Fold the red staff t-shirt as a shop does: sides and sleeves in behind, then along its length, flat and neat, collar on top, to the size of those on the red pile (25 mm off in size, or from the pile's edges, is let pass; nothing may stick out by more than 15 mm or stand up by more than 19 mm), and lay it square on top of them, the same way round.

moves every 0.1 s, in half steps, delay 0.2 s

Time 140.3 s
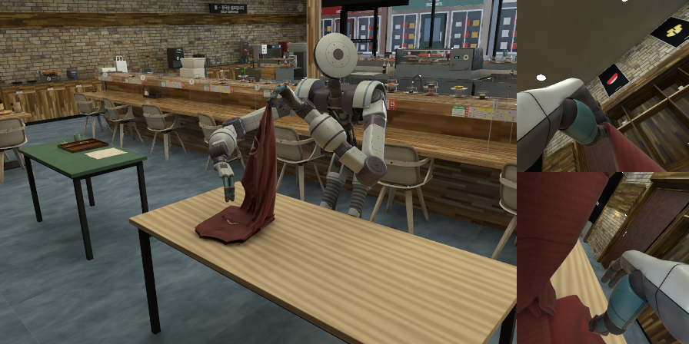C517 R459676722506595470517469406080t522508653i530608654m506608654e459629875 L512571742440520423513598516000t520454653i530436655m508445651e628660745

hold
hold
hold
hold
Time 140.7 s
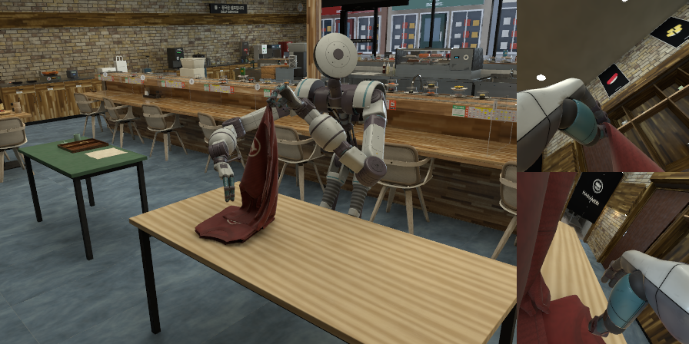C517 R459676722506595470517469406080t522508653i530608654m506608654e459629875 L512571742440520423513598516000t520454653i530436655m508445651e628660745

R499498503500502500500 L500498500
R498496511501504497500 L500492500
R495492522500504493500 L503484501
R493488533501506490500 L503478501498498501500
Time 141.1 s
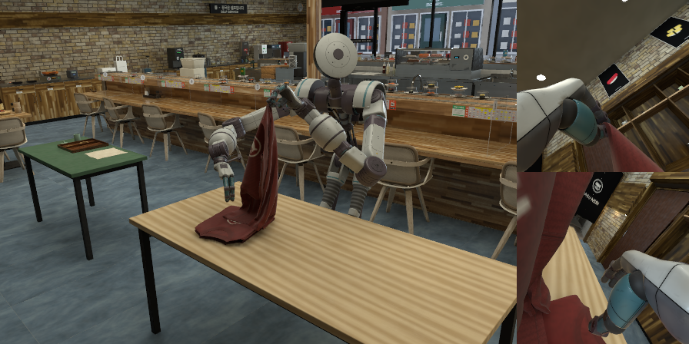C517 R459676722505595470516469406080t522508653i530608654m506608654e458629876 L512571742440520423513598516000t520454653i530436655m508445651e627659745

R491486542501508487500 L503472501e489482490
R489482550502510484500e485486550 L506466498497498502500e488478489
R489482557501512480500 L509458496497496502500e487474487
R492482560501512476500 L511452495497496502500e485472488
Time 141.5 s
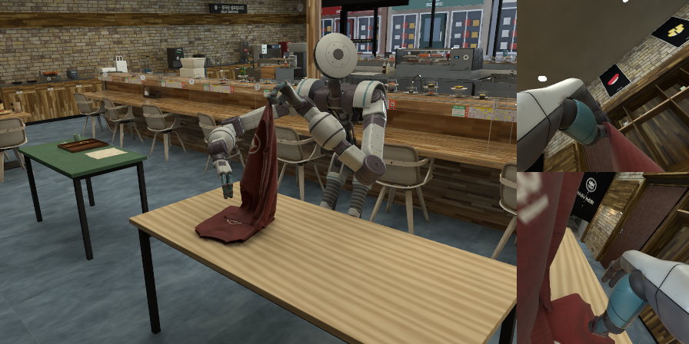C517 R457673731512595470507469405080t522508653i530608654m506608654e456627885 L513564742441519422512598515000t520454653i530436655m508445651e625656743

R495486563501510473500 L514446496495496503500e487470487
R498488563502510470500 L514448493495496503500e488472486
R501490564501510468500 L516450492496496505500e490470485
R503488563501508468500 L518450491496496505500
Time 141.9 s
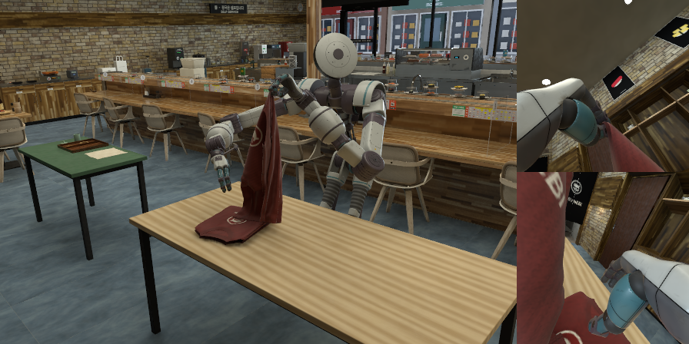C517 R457670743525592469495469405080t522508653i530608654m506608654e454627899 L515555741442516420510599512000t520454653i530436655m508445651e622650740

R506490561501508468500 L518452491495496503500
R509490558499510469500 L520454490497496502500
R515494557499510469500 L521456491497496502500
R518494553501508468500 L521456491495496503500e501472487
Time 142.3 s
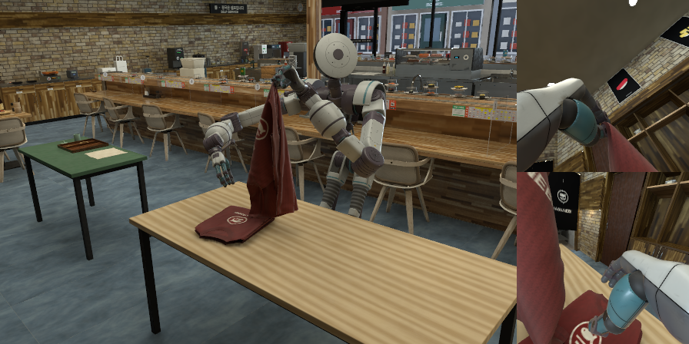C517 R458667756543584467481472406080t522508653i530608654m506608654e454628913 L519545739444512418507599510000t520454653i530436655m508445651e621644738

R520496549501508468500 L521458489495494503500e506472487
R523498547499508469500 L523458487497494502500e504472488
R530500542499508469500 L526460488497494502500e502474489
R534502538499510469500 L527462487497492502500e504476488
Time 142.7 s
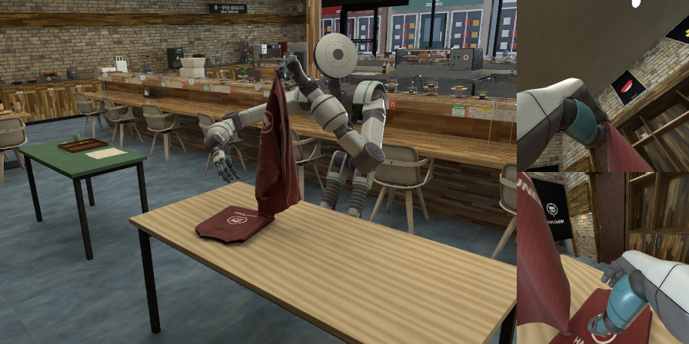C517 R463665767558572463469478408080t522508653i530608654m506608654e455628925 L524535737447508416505600507000t520454653i530436655m508445651e622638735

R538504537498510471500 L529462486497492502500e504474488
R546506537495510470500 L531462485497492502500e508476487
R551506538495510470500 L532464484497492502500e511478488
R558506538495510470500 L534464483497492502500e514478488
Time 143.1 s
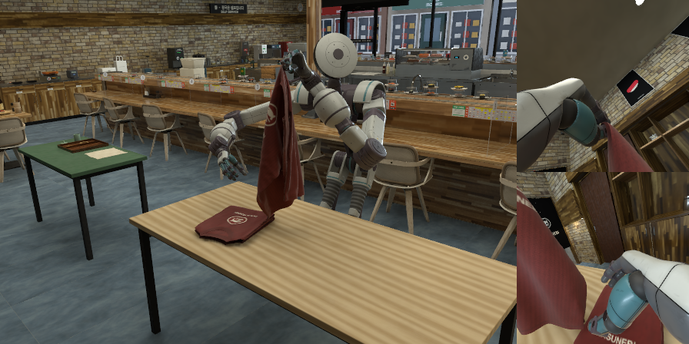C517 R471666775569558457458484411080t522508653i530608654m506608654e458629935 L530527734451506413503600505000t520454653i530436655m508445651e623633732

R564508540493512471500 L537466480497492502500e518480488
R571510540493512471500 L539466479497492502500e521480489
R572510537493510471500 L540470481497492502500e522482490
R568510532494508473500 L536474482497494502500e521486491
